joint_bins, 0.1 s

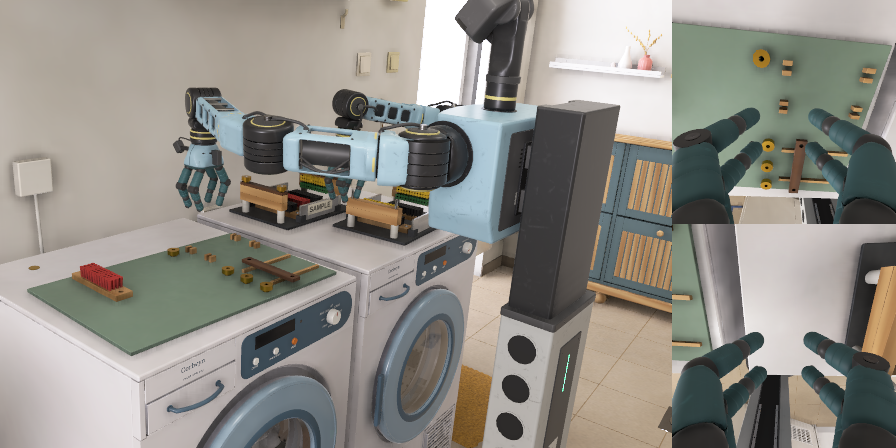R joints 84 22 -77 96 -95 101 -22, 454 -37 994, 0 -1 -100, 8 -100 1, 35, tips 19 -25 131, 19 25 131, -19 25 131, -19 -25 131. L joints 89 34 -81 57 -95 96 -63, 607 280 997, 0 0 -100, 9 -100 0, 43, tips 18 29 131, 19 -29 131, -19 -29 131, -19 29 131. Torso joints 698. Base. Camera -529 1198 1420, 60 -74 -30, -76 -64 6

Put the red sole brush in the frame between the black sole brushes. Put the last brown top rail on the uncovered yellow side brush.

128 128 128 128 128 128 128 79 128 128 128 128 128 128 128 128 128 128 128 128 128 128 128 128 128 128 128 99 128 128 128 128 128 128 128 128 128 128 128 128 128 126 151 127
